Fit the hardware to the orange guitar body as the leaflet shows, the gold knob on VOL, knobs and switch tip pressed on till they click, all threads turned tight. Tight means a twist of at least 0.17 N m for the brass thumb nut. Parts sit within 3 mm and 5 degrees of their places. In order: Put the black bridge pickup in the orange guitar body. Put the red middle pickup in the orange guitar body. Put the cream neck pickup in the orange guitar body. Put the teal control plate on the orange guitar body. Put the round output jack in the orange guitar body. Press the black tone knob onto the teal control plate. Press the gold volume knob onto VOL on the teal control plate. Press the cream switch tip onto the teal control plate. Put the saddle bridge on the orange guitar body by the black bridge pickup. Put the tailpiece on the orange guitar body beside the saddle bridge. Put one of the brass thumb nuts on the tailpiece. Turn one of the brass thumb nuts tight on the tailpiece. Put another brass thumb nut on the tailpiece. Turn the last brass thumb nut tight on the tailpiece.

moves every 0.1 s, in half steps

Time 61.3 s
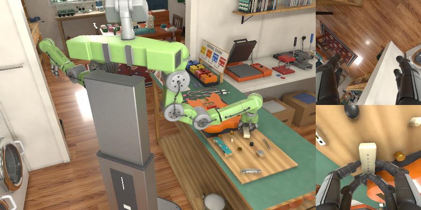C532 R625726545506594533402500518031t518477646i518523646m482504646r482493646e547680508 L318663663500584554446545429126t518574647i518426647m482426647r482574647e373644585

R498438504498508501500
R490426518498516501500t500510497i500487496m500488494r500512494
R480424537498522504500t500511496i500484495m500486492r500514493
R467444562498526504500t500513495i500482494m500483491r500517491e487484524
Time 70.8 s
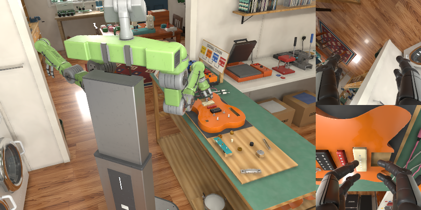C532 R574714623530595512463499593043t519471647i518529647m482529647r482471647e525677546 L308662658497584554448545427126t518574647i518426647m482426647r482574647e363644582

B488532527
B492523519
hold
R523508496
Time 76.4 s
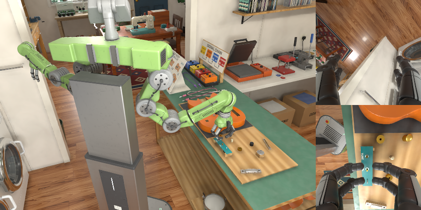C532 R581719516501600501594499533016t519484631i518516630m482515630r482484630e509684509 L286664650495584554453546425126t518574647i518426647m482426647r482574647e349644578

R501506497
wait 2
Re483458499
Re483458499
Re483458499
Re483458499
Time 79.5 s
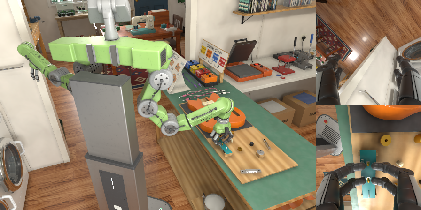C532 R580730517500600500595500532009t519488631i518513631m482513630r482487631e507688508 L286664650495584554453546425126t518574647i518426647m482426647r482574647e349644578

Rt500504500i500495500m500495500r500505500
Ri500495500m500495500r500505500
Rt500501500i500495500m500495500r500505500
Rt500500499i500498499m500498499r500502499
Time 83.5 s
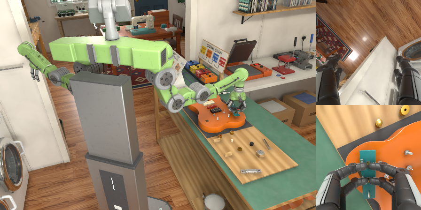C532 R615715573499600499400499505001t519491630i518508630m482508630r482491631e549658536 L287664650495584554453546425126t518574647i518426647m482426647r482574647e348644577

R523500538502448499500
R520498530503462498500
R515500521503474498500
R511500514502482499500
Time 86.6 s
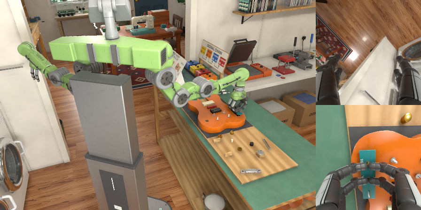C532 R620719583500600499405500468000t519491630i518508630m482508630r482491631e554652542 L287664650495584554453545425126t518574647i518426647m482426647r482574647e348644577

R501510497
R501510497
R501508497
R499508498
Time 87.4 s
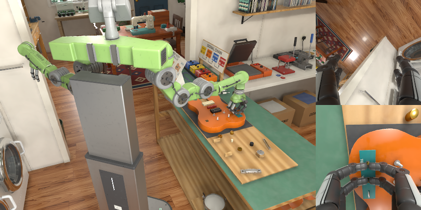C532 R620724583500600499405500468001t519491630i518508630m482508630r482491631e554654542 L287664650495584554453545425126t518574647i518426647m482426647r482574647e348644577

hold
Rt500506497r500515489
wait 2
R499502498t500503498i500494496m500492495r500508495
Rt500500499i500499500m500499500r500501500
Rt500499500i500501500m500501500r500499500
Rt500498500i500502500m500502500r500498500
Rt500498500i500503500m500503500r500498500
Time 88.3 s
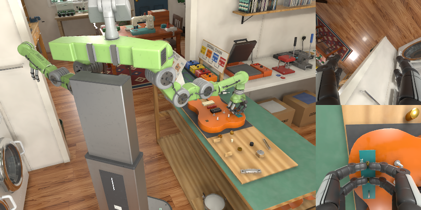C532 R620724583500600499405500468004t519489631i518509631m482509630r482490631e554655542 L287664650495584554453546425126t518574647i518426647m482426647r482574647e348644578

Rt500497500i500503500m500503500r500497500
Rt500495500i500506500m500505500r500495500
Rt500497500
Rm500503500
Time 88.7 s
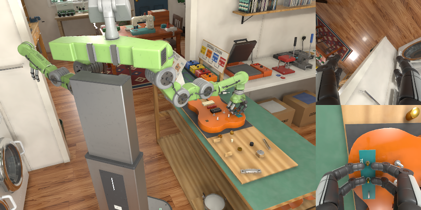C532 R620724583500600499405500468014t519485631i518514630m482514630r482485631e554655542 L287664650495584554453545425126t518574647i518426647m482426647r482574647e348644578

hold
hold
hold
R501486497t500496500i500504500m500505500r500496500e501502502
R501474495
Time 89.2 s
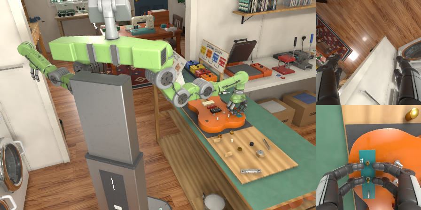C532 R620723583500600499405500468017t519484630i518516631m482516630r482484631e554655542 L287664650495584554453545425126t518574647i518426647m482426647r482574647e348644578

R500472481503504493500
R502478464509506483500
R504486444513512478500
R505490430512518477500
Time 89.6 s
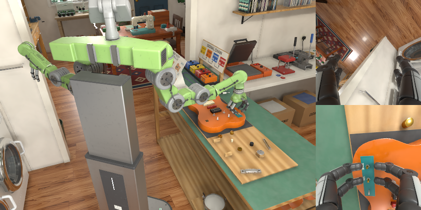C532 R621718576511599505405512473023t519481630i518519631m482520630r482481631e547661535 L287664650494584554453545425126t518574647i518426647m482426647r482574647e348644578

R507494421513522478500
R508498420511524479500
R510500419510528482500
R512500418511532487500
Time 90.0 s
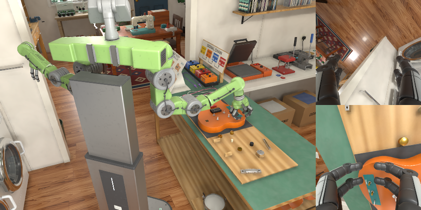C532 R623717559528596510405529492023t519481630i518519631m482520630r482480631e536671523 L286664650495584554453546425126t518574647i518426647m482426647r482574647e348644578

R512500418508532490500
R513500420508532493500
R512500418507534496500
R514500417505536501500
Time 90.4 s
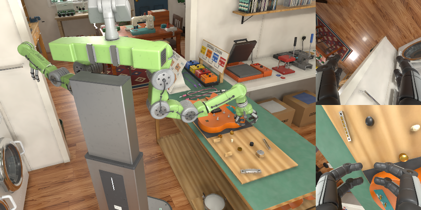C532 R626717542535593508408534518023t519481630i518519631m482520630r482480631e531675516 L287664650495584554453546425126t518574647i518426647m482426647r482574647e348644578

R514500417506536506500
R514500417505534509500
R514502417503532512500
R516500418502532515500
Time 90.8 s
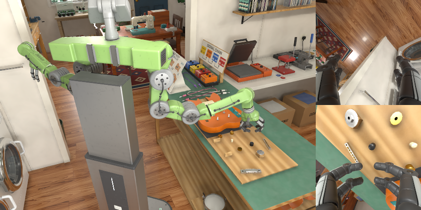C532 R628717524531595503414527543023t519481630i518519631m482520630r482480631e534674512 L287664650495584554453546425126t518574647i518426647m482426647r482574647e348644578

R515502419502530520500
R513502420502526522500
R512504423501522525500
R512506430501520525500
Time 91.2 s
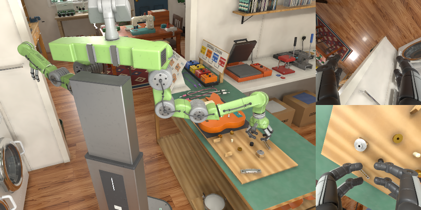C532 R631718507515599500421512560023t519481630i518519631m482520630r482480631e545668507 L287664650495584554453546425126t518574647i518426647m482426647r482574647e348644578

R509506445501514521500
R508506463500508516500
R504506475500506512500
R501506486500504507500
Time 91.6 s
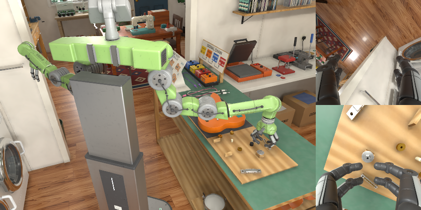C532 R632719498502600500425502566023t519481630i518519631m482520630r482480631e554662503 L287663650495584554453546425126t518574647i518426647m482426647r482574647e348644578

R500506493500502504500
R501504495
hold
R499502498500500500500
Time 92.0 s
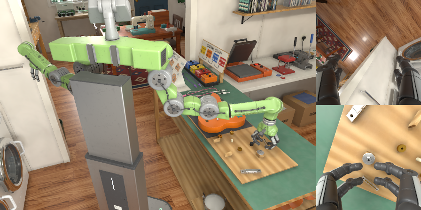C532 R632720497500600500426500567023t519481630i518519631m482520630r482480631e556661503 L287663650495584554453545425126t518574647i518426647m482426647r482574647e348644578

R499500498
hold
hold
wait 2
R499512498500498500500
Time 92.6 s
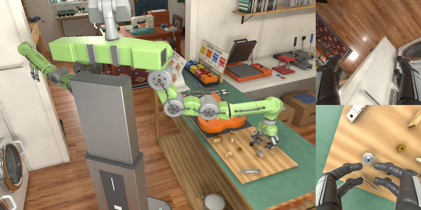C532 R632721497500600500425500567023t519481630i518519631m482520630r482480631e556661503 L287663650494584554453545425126t518574647i518426647m482426647r482574647e348644578

R500526500500494500500
R500534500
R499534498500496500500
R499528498
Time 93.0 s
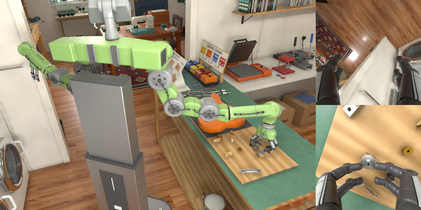C532 R632728497499600500423500564023t519481630i518519631m482520630r482480631e556664503 L287663650495584554453545425126t518574647i518426647m482426647r482574647e348644578

R499520498
R499512498
hold
hold
Rt500504500i500497500m500497500r500503500
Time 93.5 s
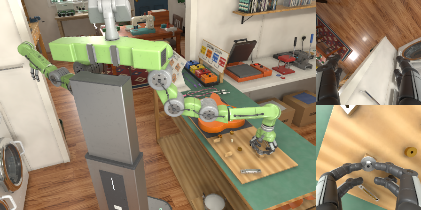C532 R632730497500600500423500564022t519481631i518519631m482520630r482481631e556665503 L287663650494584554453545425126t518574647i518426647m482426647r482574647e348644578

Rt500506500i500495500m500495500r500505500
Ri500495500r500505500
Rt500503500i500495500m500495500r500505500
Rt500502500i500495500m500495500r500505500
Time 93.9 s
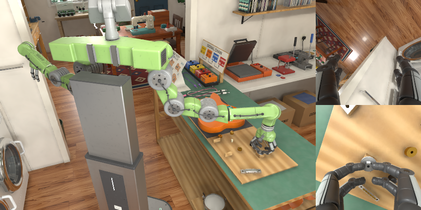C532 R632730497500600500423500564012t519487631i518514631m482514630r482486631e556665503 L287663650494584554453545425126t518574647i518426647m482426647r482574647e348644578

Rt500497500i500500499m500495500r500505500
Ri500501499m500495500r500506499
Rm500495500r500506499
Rm500495500r500505500
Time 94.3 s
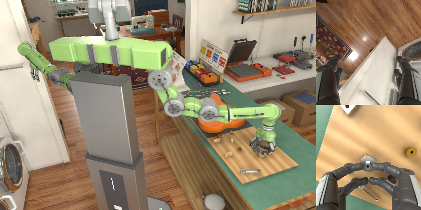C532 R632730497500600500423500564015t519484631i518515630m482508631r482493630e556665503 L287663650494584554453545425126t518574647i518426647m482426647r482574647e348644578

Rt500501500m500498500r500501500
Rt500505498i500494498m500496497r500504497
Rt500504500i500498501m500497500r500502500
Rt500503500m500497500
Rt500503499i500496498m500495498r500505498
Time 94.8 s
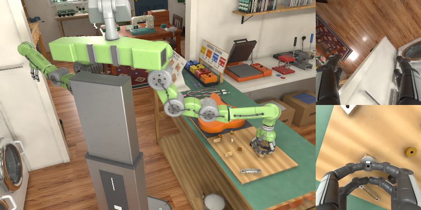C532 R632730497500600500423500564011t519487631i518514631m482507632r482494632e556665503 L287663650495584554453546425126t518574647i518426647m482426647r482574647e348644578

Rt500506496i500490494m500490493r500510493
Rt500508494i500487491m500487490r500513490
Rt500508495i500488493
Rt500509496i500487493m500486492r500514492
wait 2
R500486500i500486492m500486491
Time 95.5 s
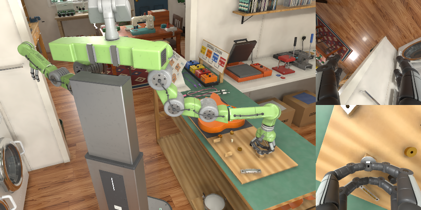C532 R632730497500600500423500564009t519488630i518513630m482506631r482495631e556665503 L287663650494584554453546425126t518574647i518426647m482426647r482574647e348644578

R500470500
R501456497
R497452499
R488448512
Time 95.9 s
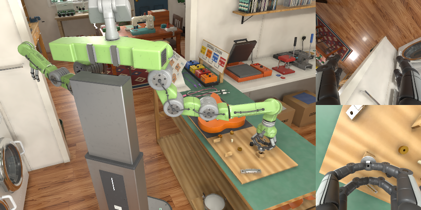C532 R632722498500600500423500564009t519488631i518513630m482506631r482495631e555662503 L287663650494584554453545425126t518574647i518426647m482426647r482574647e348644578

R476450526
R457462549
R440476568
R434488577501502502500
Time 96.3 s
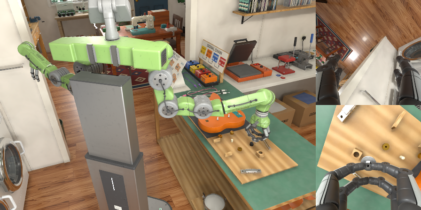C532 R623713508501600500423501564009t519488631i518512630m482506631r482495631e547663508 L287663650494584554453545425126t518574647i518426647m482426647r482574647e348644578

R432496578
R430500579
R431502580
R433502579
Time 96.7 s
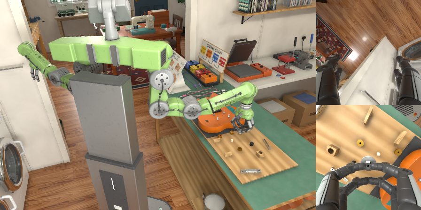C532 R608712525501600500424501565009t519488631i518512630m482506631r482495631e534667513 L287664650494584554453545425126t518574647i518426647m482426647r482574647e348644578

R432502578
R430502579
R432502578t500509494i500487493e457502514 Le500502500
R432500578 L501498497
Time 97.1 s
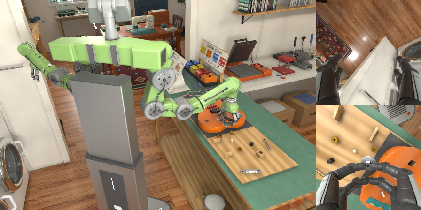C532 R593713542501600500424501565009t519488631i518512630m482506631r482495631e523669517 L287664650494584554453545425126t518574647i518426647m482426647r482574647e348644578

R432500578
R434502577501502502500
R440504571
R452504556
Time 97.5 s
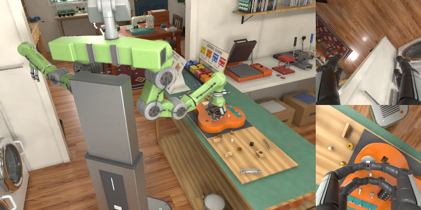C532 R579713559501600499424501565009t519488631i518512630m482506631r482495631e516671519 L286664650495584554453545425126t518574647i518426647m482426647r482574647e348644578

R464504540
R476502526
R486502515
R491502508
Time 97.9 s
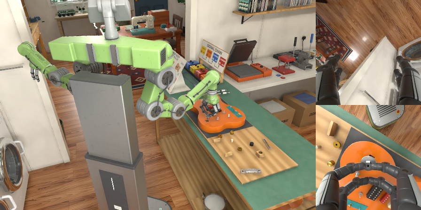C532 R573713566500600500424500565009t519488631i518512630m482506631r482495631e515672520 L287664650495584554453545425126t518574647i518426647m482426647r482574647e348644578

R494502506
R498502501
hold
hold
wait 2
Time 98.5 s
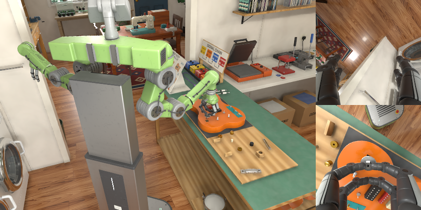C532 R572714567500600500424500565009t519488631i518512630m482506631r482495631e514672520 L286664650495584554453546425126t518574647i518426647m482426647r482574647e348644578

hold
hold
R501502497
R502508499499500498500
R500510500498500497500
